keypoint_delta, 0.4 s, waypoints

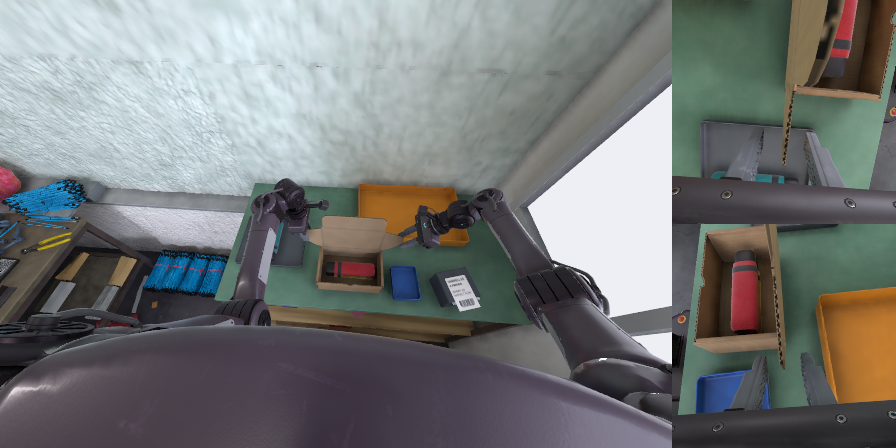R 235 708 384, -59 81 4, 7 0 100, 33. L -103 696 409, 12 99 -1, -7 0 -100, 41. Base. Head 6 57. Camera 874, 0 84 54, 100 0 0

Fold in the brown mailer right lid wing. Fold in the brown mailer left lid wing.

R496505501502500533497501467 L500506500503500540497500461 B499500500 E500500
